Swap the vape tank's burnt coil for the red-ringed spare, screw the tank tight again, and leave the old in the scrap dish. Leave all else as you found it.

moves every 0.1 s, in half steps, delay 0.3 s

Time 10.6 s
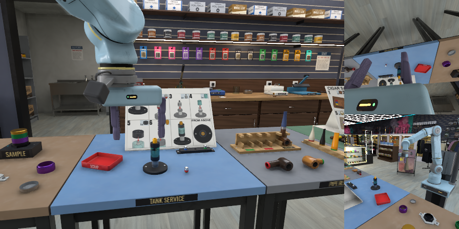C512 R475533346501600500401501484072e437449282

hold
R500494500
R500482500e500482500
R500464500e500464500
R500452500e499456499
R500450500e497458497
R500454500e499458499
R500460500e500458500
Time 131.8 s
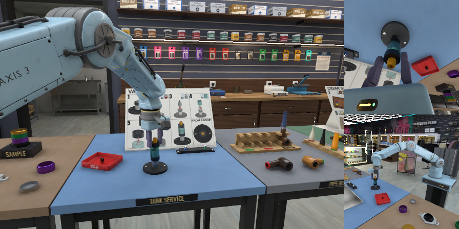C512 R483566423500600500451500413041e460488349

R516500502503400500500
R514500506500400500500
R511500509500412500497
R506502506501450501500
R501500504501484501489
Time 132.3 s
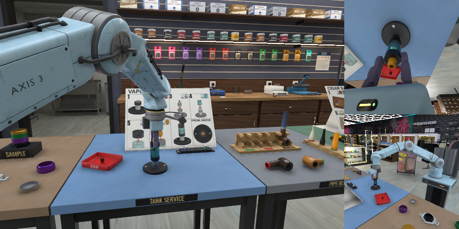C512 R487565422500600500542500409041e467491347

hold
hold
hold
R497500500500514500494
R493500499500550500500
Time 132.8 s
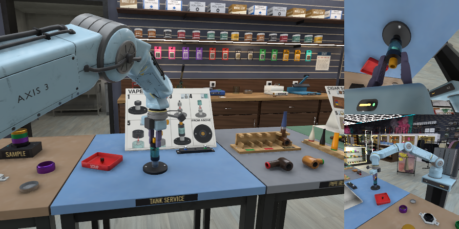C512 R488566423500600500561500421032e469493347

R487502496499584499500
R486502497499600499500
R484502498497602500500
R484502501499600501500
R484502504497602500500
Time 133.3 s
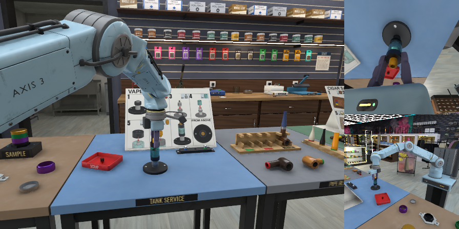C512 R486566422500600500512500401032e465490348

R487502507497604500500
R487502510497608500500
R489502511499608501500
R491502514499610501500
R494502514499608501500
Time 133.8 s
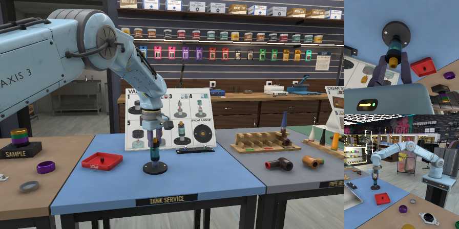C512 R483566424500600500425501434032e458489350

R497502514497610503500
R500502514497612503500
R503502514499608501500
R504502513499610501500
R508502511499610501500
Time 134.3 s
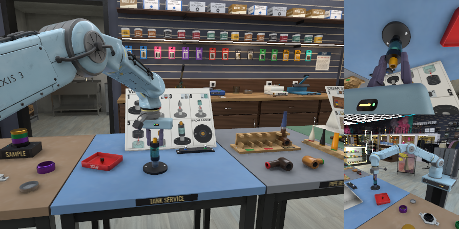C512 R482566428501600500405501531032e452494354

R510502510499610501500
R511502506499612501500
R513502504499612501500
R513502502499608501500
R513502499499610501500
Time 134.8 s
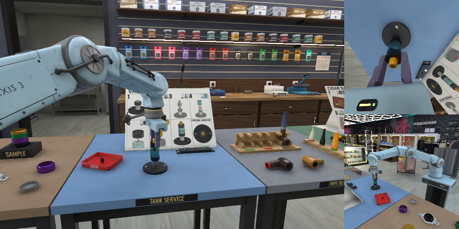C512 R485566430500600500478500598032e451501357

R510502496499610501500
R510502493499608501500
R509502492499610501500
R506502489497610500500
R503502489497610500500
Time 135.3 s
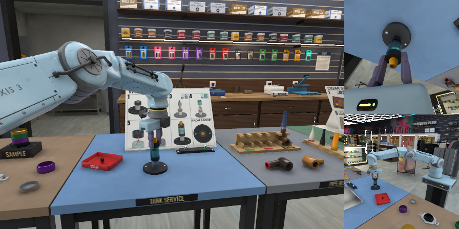C512 R488566429500600500572500569032e450503358

R500502489499610501500
R497502489500610500500
R494502489500610500500
R492502489500612500500
R490502490500614500500
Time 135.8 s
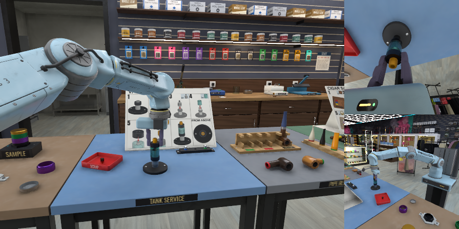C512 R489566425500600500597500474031e444502359

R490502493499596501500e466516508
R494502497499552501500e482516507
hold
hold
R501502501500500500510
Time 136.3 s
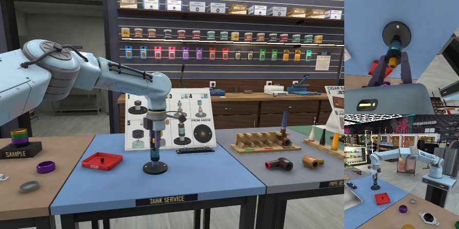C512 R487566423500600500543500410031e436503360

R501502501500500500509
hold
hold
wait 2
R501502501500496500500
R506502503500462500500
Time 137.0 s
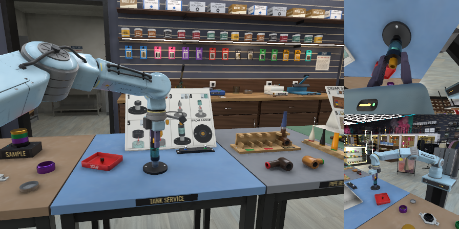C512 R487566423500600500542500409040e436503360

R511500506500418500500
R513500510501394499500
R511500514503384500500
R508500517501386501500
R505500517501390501500
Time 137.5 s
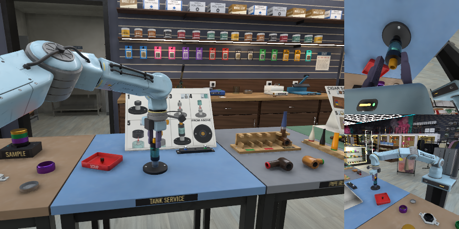C512 R489566423500600500574500433041e440502360

R500500517500390500500
R494498517501390499500
R493500515503390500500
R490500513501392501500
R489502511500390500500
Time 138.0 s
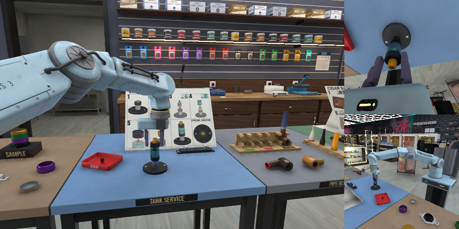C512 R490566428500600500595500532041e449504358

R483502508500390500500
R482500504501390499500
R483498500501392499500
R483500497500392500500
R484500496500390500500
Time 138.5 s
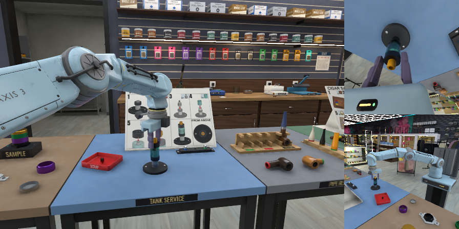C512 R486566431500600500521500598041e451504358

R485500493501390501500
R486498489501392501500
R490498484501392499500
R492500483501390499500
R495500483503392500500
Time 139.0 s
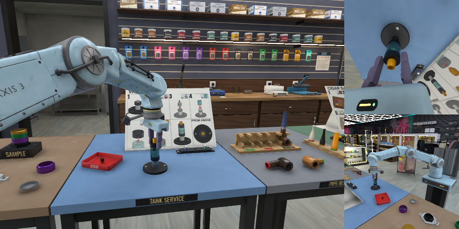C512 R482566430500600500427500569041e451498356

R500498483503390500500
R504498482501392499500
R507500485500390500500
R511500486500390500500
R514500489503392500500
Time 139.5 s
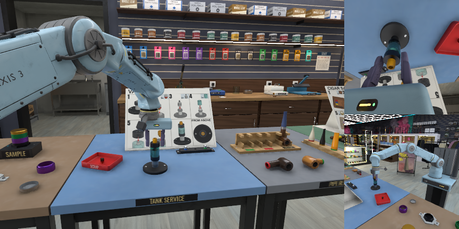C512 R481566425500600500404500474041e455490352

R513498490503394500500
R516500493500396500500
R517500497500400500500
R516502502501398501500
R516500504501398501500
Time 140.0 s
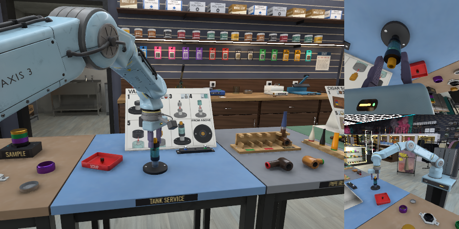C512 R484566422500600500472500404041e463489348

R513500507503404500497
R507500507503438500500
R501500504500478500488
R500500503
R500500503500500500500
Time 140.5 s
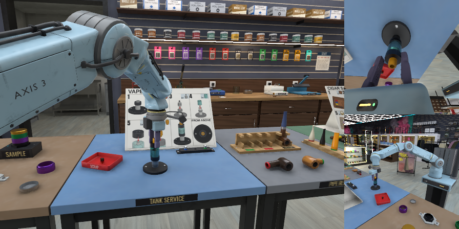C512 R488566423500600500558500419038e468492347

hold
R499500501500506500493
R494500500500540500504
R489500497500578500500
R486502497500598500500
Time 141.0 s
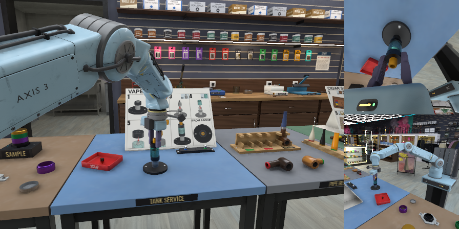C512 R488566423500600500561500421032e468493348

R486502500497604500500
R484502501497604500500
R484502504497604500500
R486502505497608500500
R489502508497606500500
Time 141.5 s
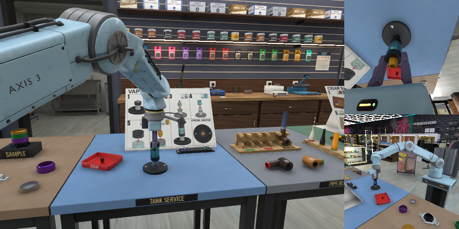C512 R485566422500600500490500400032e463489348

R489502511497608500500
R491502511499608501500
R494502514499610501500
R497502514499608501500
R500502514499608501500
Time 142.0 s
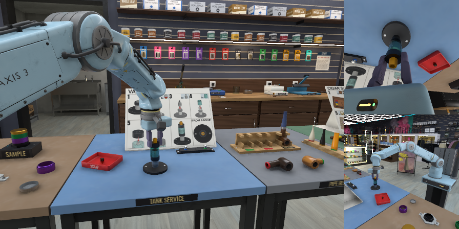C512 R482566425501600500411501455032e456490352

R503502514499610501500
R504502513499612501500
R507502510499608501500
R508502509499608501500
R510502507499610501500
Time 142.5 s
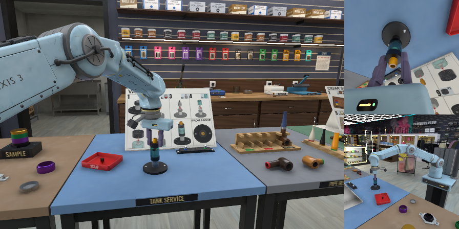C512 R482566429501600500416500554032e451497356

R513502504499610501500
R513502502499610501500
R513502499499608501500
R513502496499608501500
R511502494500610500500
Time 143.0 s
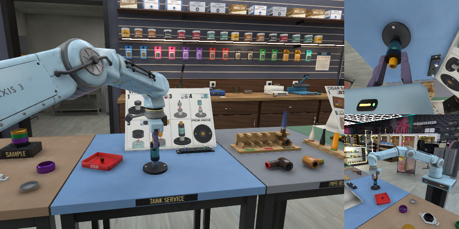C512 R486566430500600500502500600032e451503358

R509502492500608500500
R507502490499608501500
R504502487499610501500
R502502487499610501500
R499502487499610501500
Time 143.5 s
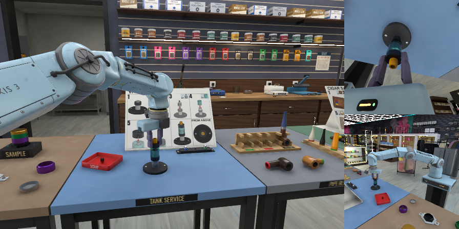C512 R489566428500600500586500551032e449503358

R496502487499612501500
R493502487497608500500
R493502490499596501500
R493502493500580500500
R493502496499558499500
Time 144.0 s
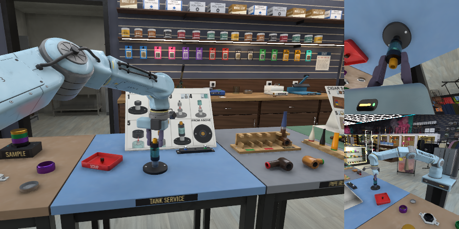C512 R489566424500600500588500452032e441502359

R496502499500536500500e483510505
R497502500500518500500
hold
hold
R500502500500500500513
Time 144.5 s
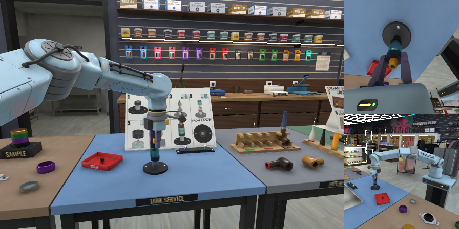C512 R487566423500600500548500412031e436503360

hold
hold
hold
hold
R501498499
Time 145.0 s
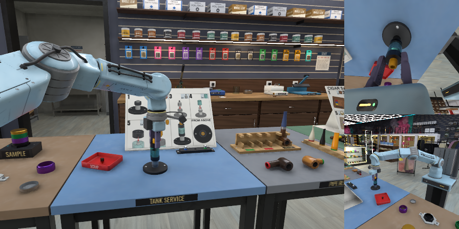C512 R487566423500600500547500412045e436503360

R503492497
R503482497
R501474499
R500466500
R501460501500486500500
R508460503500444500500
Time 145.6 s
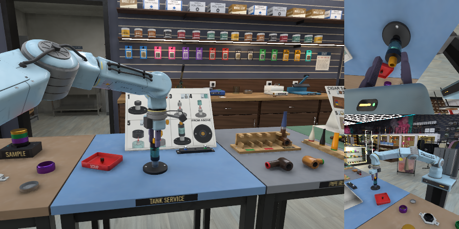C512 R488563422500600500547500412045e436501360

R513462507500408500500
R513460510500394500500
R508456509500394500528
R501456504501394501500
R496458499501394501500
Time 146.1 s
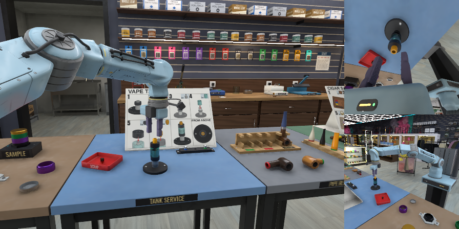C512 R489553423500600500582500443045e443496357

R489468491501392499500
R483476486501388499500
R476486484500388500500
R475494486500390500500
R470500487500392500500
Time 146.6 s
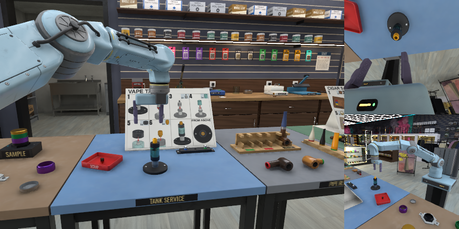C512 R489543423500600500592500540072e445487353

R468500487500390500500
R469500486500390500500
R472500488500398500500
R482498493500436500500
hold
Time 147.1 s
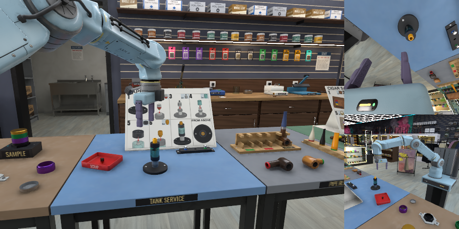C512 R481542419500600500512500599072e443476347

hold
hold
hold
hold
hold
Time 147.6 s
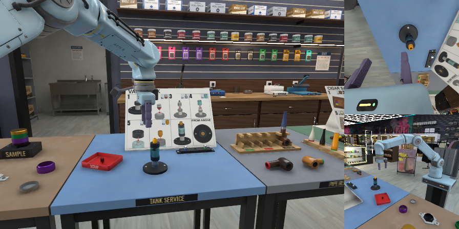C512 R478542418500600500473500596072e444474346

hold
hold
hold
hold
hold
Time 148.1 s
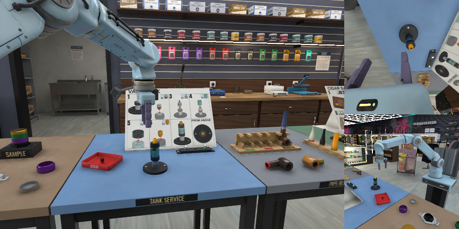C512 R478542418500600500474500596072e444474346

hold
hold
hold
hold
hold
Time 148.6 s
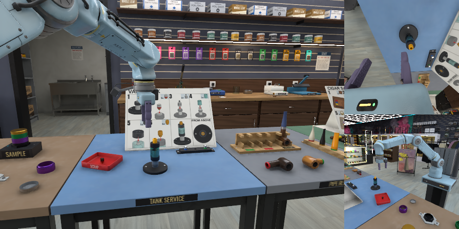C512 R478542418500600500474500596072e444474346

done
